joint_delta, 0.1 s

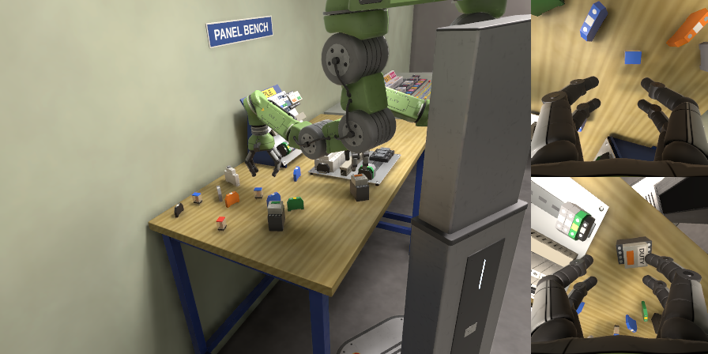R joints -44 -50 89 73 120 147 10, 302 10 122, 1 -1 -100, -90 43 -1, 72, tips 18 -45 146, 18 44 147, -18 44 146, -18 -44 146. L joints 10 -13 70 52 53 -139 -85, 496 273 92, 0 0 -100, 62 79 0, 59, tips 18 38 146, 18 -37 147, -18 -37 146, -18 37 146. Torso joints 803. Base. Camera -576 737 614, 83 -36 -42, -44 -89 -10

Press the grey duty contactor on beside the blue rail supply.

R447520455516525475524501t500500500i500500500 L541508459515470533452499t500500500i500500500m500500500r500500500 B500500500
